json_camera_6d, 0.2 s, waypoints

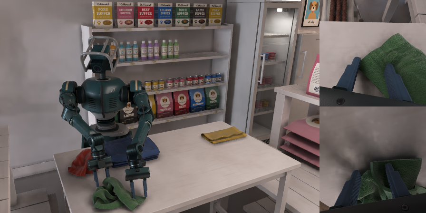R -273 367 1367, 16 99 -1, 89 -14 43, 43. L -91 403 1289, 14 94 -31, -97 8 -21, 43. Base. Camera 1723, 1 -95 -33
{"right": {"position": [-0.273, 0.367, 1.367], "rotation": [-0.425, 0.082, 0.901, 0.890, -0.143, 0.433], "gripper": 0.043}, "left": {"position": [-0.091, 0.403, 1.289], "rotation": [0.172, -0.334, -0.927, -0.975, 0.078, -0.209], "gripper": 0.043}, "base": [0.000, 0.000, 0.000]}

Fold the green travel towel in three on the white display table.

{"right": {"position": [-0.272, 0.371, 1.367], "rotation": [-0.425, 0.083, 0.901, 0.890, -0.142, 0.433], "gripper": 0.043}, "left": {"position": [-0.090, 0.406, 1.290], "rotation": [0.172, -0.334, -0.927, -0.975, 0.079, -0.209], "gripper": 0.043}, "base": [0.000, 0.000, 0.000]}
